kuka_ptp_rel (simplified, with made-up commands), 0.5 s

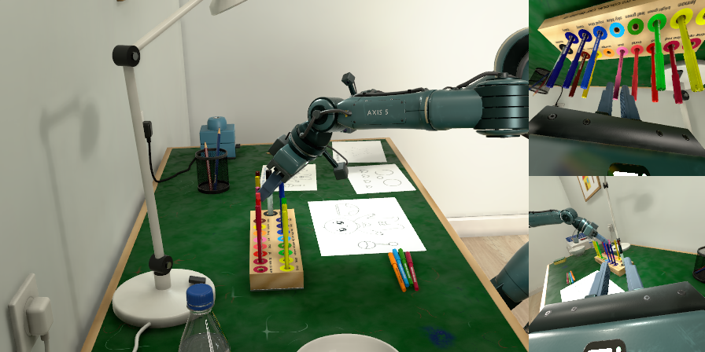R joints 31 54 -32 104 -48 29 -68, 539 -164 178, 54 84 0, 84 -54 -1, 26. L joints 103 36 -110 74 91 -44 19, 683 192 139, 59 -23 -77, 38 93 1, 14. Torso joints 266. Base. Camera 624 1404 594, 5 -94 -33, -100 -3 -4

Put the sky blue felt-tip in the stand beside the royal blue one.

R: PTP_REL {A1 -0.03, A2 -0.03, A3 0.04, A4 -0.06, A5 0.03, A6 0.05, A7 -0.05}
L: PTP_REL {A1 8.12, A2 2.93, A3 -1.91, A4 9.86, A5 2.50, A6 -10.84, A7 -1.67}
